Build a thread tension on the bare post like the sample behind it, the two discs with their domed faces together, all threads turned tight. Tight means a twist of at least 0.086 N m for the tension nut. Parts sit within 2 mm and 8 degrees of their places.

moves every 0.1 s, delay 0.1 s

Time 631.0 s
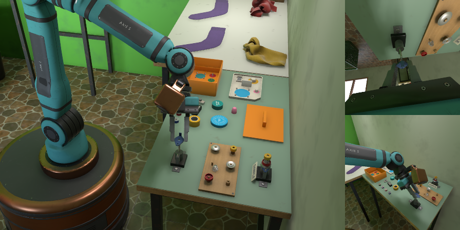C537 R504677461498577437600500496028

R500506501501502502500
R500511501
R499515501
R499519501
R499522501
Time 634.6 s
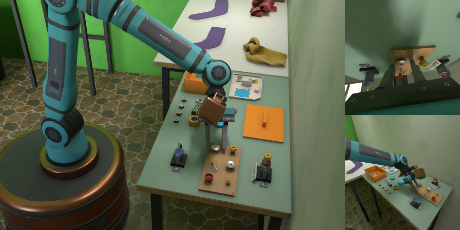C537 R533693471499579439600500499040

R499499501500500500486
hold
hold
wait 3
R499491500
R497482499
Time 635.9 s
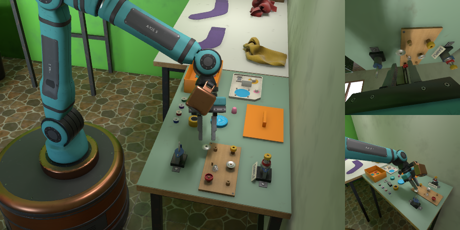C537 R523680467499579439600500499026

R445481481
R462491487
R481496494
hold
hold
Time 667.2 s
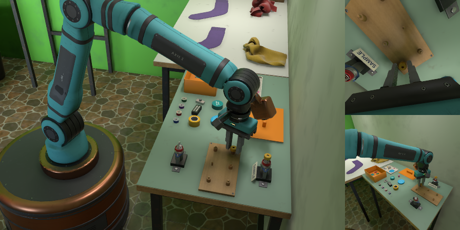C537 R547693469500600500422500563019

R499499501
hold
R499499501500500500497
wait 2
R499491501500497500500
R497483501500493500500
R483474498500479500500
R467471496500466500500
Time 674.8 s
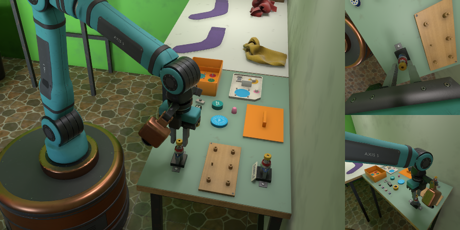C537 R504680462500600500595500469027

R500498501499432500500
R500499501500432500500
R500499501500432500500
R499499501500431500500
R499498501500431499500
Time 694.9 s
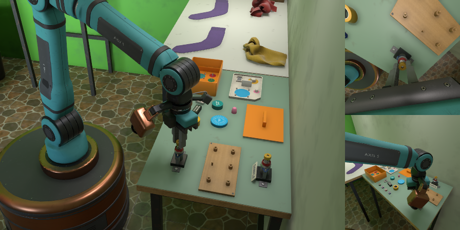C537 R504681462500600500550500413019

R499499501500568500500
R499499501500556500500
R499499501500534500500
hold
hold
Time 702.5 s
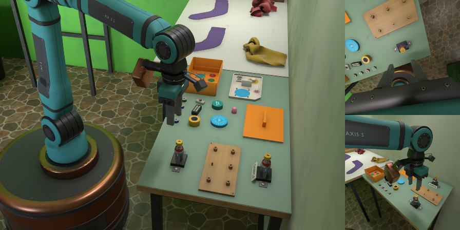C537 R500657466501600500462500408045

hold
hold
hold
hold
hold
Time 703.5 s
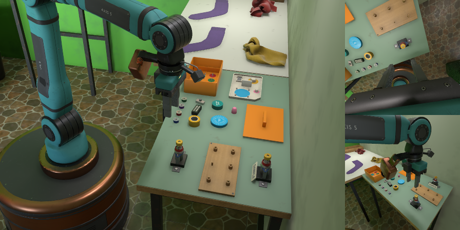C537 R498653467500600500462500408045

done
